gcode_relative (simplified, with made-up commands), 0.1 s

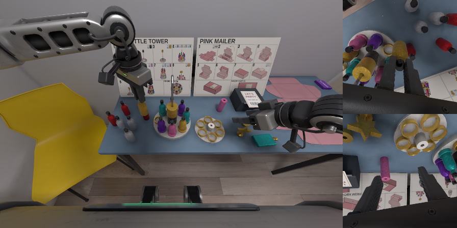R 365 -267 144, 55 28 -79, -45 89 0, 61. L 410 112 198, 0 0 -100, 62 79 0, 15. Base. Head 0 53. Camera 115 0 488, 61 0 -80, 0 -100 0

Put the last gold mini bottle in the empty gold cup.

T2 G91 G1 X5.2 Y-13.9 Z-13.1 A-0.2 B0.1 C-0.9 S9.3
